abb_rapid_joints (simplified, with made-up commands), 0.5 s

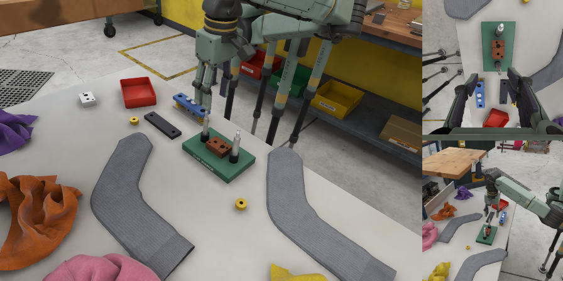R joints -91 111 70 101 65 104 -113, 593 259 153, 0 -1 -100, 100 10 0, 58. Torso joints 540. Base. Camera 959 652 480, -52 -55 -66, -77 64 7
MoveAbsJ [-91.0,110.7,70.2,101.4,64.5,103.8,-112.8], v10, fine, tool0;
g_MoveTo 58.1;
Set_torso [540.5];
Set_base [0.0,0.0,0.0];

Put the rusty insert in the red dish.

MoveAbsJ [-91.1,104.7,76.8,99.8,73.0,100.0,-107.4], v200, fine, tool0;
Set_torso [539.6];
Set_base [0.1,0.0,0.0];
